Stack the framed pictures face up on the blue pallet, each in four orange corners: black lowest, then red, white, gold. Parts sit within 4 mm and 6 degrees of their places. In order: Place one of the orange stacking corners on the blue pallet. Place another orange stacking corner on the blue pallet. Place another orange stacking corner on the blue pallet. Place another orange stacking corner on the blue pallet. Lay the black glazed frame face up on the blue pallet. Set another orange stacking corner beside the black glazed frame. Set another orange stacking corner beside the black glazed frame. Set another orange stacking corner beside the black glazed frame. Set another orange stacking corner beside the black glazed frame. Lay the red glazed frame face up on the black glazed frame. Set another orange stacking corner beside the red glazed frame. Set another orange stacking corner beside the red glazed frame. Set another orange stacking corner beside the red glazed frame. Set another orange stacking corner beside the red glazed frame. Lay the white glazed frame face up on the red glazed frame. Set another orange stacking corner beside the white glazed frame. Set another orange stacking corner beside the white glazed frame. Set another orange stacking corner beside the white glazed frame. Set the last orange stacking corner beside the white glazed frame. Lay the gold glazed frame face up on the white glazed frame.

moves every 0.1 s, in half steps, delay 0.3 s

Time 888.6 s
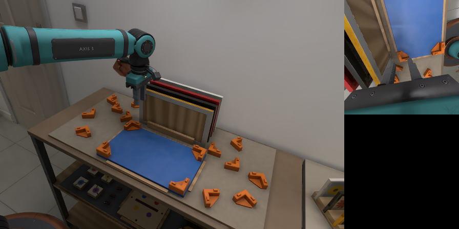C535 R484614434499600500455500411033

R627462542
R622488552
R603514553
R577530545
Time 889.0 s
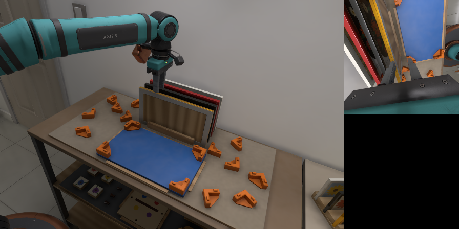C535 R503602438499600500455500411033

R545532529501500498500
R521526515
hold
hold
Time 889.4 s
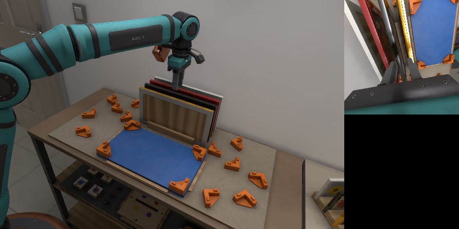C535 R518605445499600500455499411033

hold
hold
hold
hold
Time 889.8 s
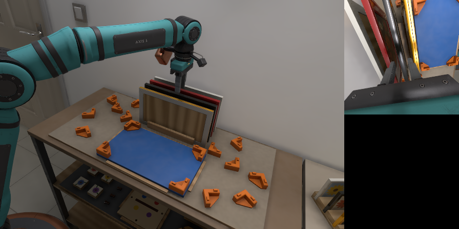C535 R519607446500600500455501411033

hold
R496498499
hold
hold
R496496501
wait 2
R498506499
R498520499
R498538499
R498550501
R498546501
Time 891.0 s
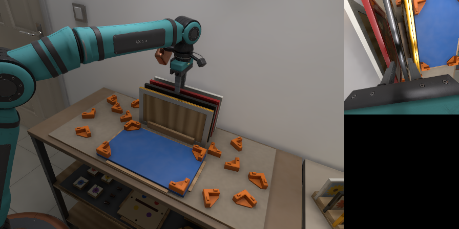C535 R519607446500600500455501411033

R498534499
R498516499
hold
hold
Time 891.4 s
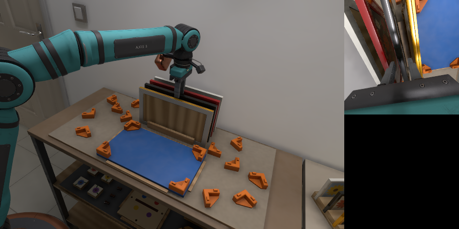C535 R519615447500600500455500411033

R498498499500500500467
hold
hold
hold
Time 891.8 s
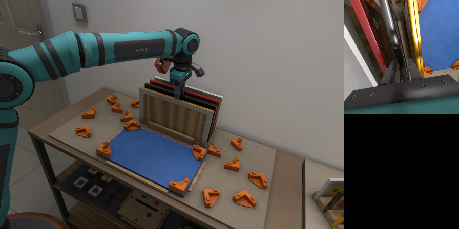C535 R519617446500600500455501411033

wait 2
R498486499
R498472499
R496442499
R495412497502500499500
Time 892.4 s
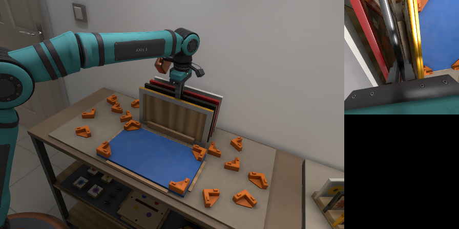C535 R519617446500600500455500411014

R492384494503500497500
R491364490507500496500
R485354481512500492500
R480350472520500488500
